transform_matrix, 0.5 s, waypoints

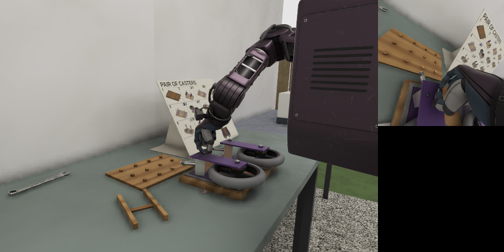R 436 -57 75, 0 0 -100, 97 -25 0, 3, tips 15 27 90, 16 48 92, 6 38 53, -8 36 47, -18 34 43. Base. Camera -88 435 307, 75 -63 -21, -64 -77 1
matrix: 0.255 0.967 0.004 0.436 0.967 -0.255 0.002 -0.057 0.003 0.003 -1.000 0.075; gripper: 0.003; thumb: 0.015 0.027 0.090; index: 0.016 0.048 0.092; middle: 0.006 0.038 0.053; ring: -0.008 0.036 0.047; little: -0.018 0.034 0.043
base: 0.000 0.000 0.000

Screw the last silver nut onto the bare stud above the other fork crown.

matrix: -0.237 0.971 -0.005 0.437 0.971 0.237 -0.005 -0.056 -0.003 -0.006 -1.000 0.075; gripper: 0.011; thumb: 0.014 0.022 0.090; index: 0.015 0.057 0.092; middle: 0.006 0.037 0.059; ring: -0.008 0.034 0.050; little: -0.018 0.033 0.046
